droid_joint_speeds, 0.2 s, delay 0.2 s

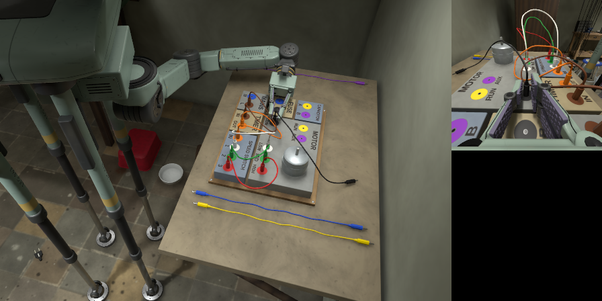R joints -74 72 81 89 32 100 82, 629 54 74, -33 -91 -24, -94 34 3, 16. Torso joints 603. Base. Camera 405 -750 845, 5 65 -76, 100 -8 0

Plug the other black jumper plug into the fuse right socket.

[0.04, 0.05, -0.05, -0.16, -0.04, 0.12, 0.03, 0.84, 0.001, 0.000, 0.000, 0.00]
